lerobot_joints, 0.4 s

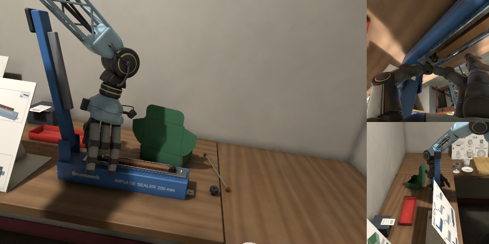R joints -36 46 -40 102 40 65 95, 654 127 87, -26 14 -95, -48 -88 1, 21, tips 0 -23 157, 30 95 176, 0 21 160, -30 99 175. Torso joints 474. Camera 201 -344 437, 87 37 -34, 43 -90 12
{"j1.pos": -36.3, "j2.pos": 45.6, "j3.pos": -40.0, "j4.pos": 101.7, "j5.pos": 40.3, "j6.pos": 64.6, "j7.pos": 95.0, "grip.pos": 14, "thumb_x.pos": 0.0, "thumb_y.pos": -23.4, "thumb_z.pos": 156.9, "index_x.pos": 30.3, "index_y.pos": 95.1, "index_z.pos": 176.3, "middle_x.pos": 0.0, "middle_y.pos": 20.8, "middle_z.pos": 159.6, "ring_x.pos": -30.3, "ring_y.pos": 98.6, "ring_z.pos": 174.8, "t1.pos": 473.8}

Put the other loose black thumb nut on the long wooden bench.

{"j1.pos": -36.6, "j2.pos": 44.7, "j3.pos": -40.4, "j4.pos": 102.1, "j5.pos": 39.8, "j6.pos": 65.0, "j7.pos": 95.2, "grip.pos": 4, "thumb_x.pos": 0.0, "thumb_y.pos": -21.2, "thumb_z.pos": 155.8, "index_x.pos": 30.3, "index_y.pos": 93.8, "index_z.pos": 177.0, "middle_x.pos": 0.0, "middle_y.pos": 15.7, "middle_z.pos": 157.5, "ring_x.pos": -30.3, "ring_y.pos": 95.1, "ring_z.pos": 176.5, "t1.pos": 473.9}
